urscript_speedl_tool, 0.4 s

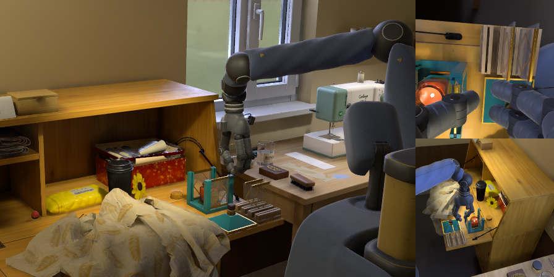R 103 589 1792, 5 100 -5, 61 -7 -79, 11, tips 0 -18 176, 15 16 178, -15 16 178. Base. Camera 740, 1 27 96, 100 -3 0

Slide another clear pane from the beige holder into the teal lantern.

speedl(in_tool([0.115, 0.152, 0.005, -0.01, -0.01, 0.00]), a=5)
rq_move(236)
set_thumb([0.000, 0.000, 0.000])
set_index([0.000, 0.000, 0.000])
set_middle([0.000, 0.000, 0.000])
set_base([0.000, 0.000, 0.000])
